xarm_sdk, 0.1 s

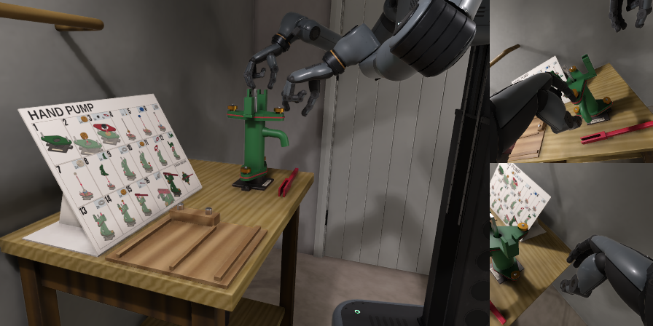R 507 -193 266, -2 16 -99, 99 13 0, 38, tips 17 19 123, 26 74 125, 6 74 125, -13 40 66. L 394 35 217, 20 -13 -97, -98 -3 -20, 18, tips 17 -21 123, 25 -68 124, 6 -44 75, -13 -40 66. Base. Camera 396 1016 326, 13 -96 -26, -99 -14 1
right.set_servo_cartesian([507.1, -192.6, 265.8, -179.9, -9.6, 97.3])
right.set_gripper_position(341)
right.move_thumb(17.0, 19.3, 123.0)
right.move_index(26.0, 74.1, 125.0)
right.move_middle(5.6, 74.4, 124.8)
right.move_ring(-13.1, 40.4, 66.4)
left.set_servo_cartesian([393.8, 34.7, 216.6, -168.4, -7.7, -89.8])
left.set_gripper_position(162)
left.move_thumb(16.6, -21.3, 123.4)
left.move_index(25.5, -68.4, 124.3)
left.move_middle(5.6, -43.8, 75.0)
left.move_ring(-13.1, -40.0, 66.3)
base.move(0.0, 0.0, 0.0)

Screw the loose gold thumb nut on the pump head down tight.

right.set_servo_cartesian([507.7, -192.4, 265.4, -179.8, -9.5, 97.3])
right.move_thumb(17.0, 19.4, 123.0)
right.move_index(26.1, 74.1, 125.0)
right.move_ring(-13.2, 40.4, 66.5)
left.set_servo_cartesian([397.1, 40.2, 215.5, -168.5, -7.6, -89.6])
left.set_gripper_position(184)
left.move_thumb(16.5, -21.1, 123.4)
left.move_index(25.5, -72.7, 125.3)
left.move_middle(5.6, -43.8, 74.3)
left.move_ring(-13.2, -40.0, 66.4)
base.move(0.1, 0.0, 0.0)
